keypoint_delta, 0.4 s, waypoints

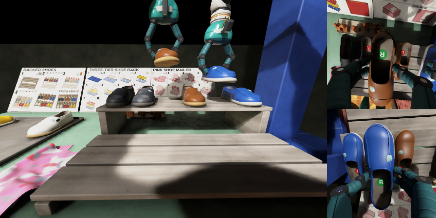R 186 -26 450, -1 100 0, -100 -1 -1, 48, tips 0 -33 146, 12 32 146, -12 31 146. L 0 -79 443, 0 98 20, 100 -1 9, 48, tips 0 33 145, 12 -32 146, -12 -34 147. Base. Head 0 15. Camera 202, 0 26 97, 100 0 0

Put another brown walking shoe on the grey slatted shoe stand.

R500499500485500500515500500t500526492i500479495m500480494 L511550505484501498513499508t500474492i500520495m500521495 B500500500
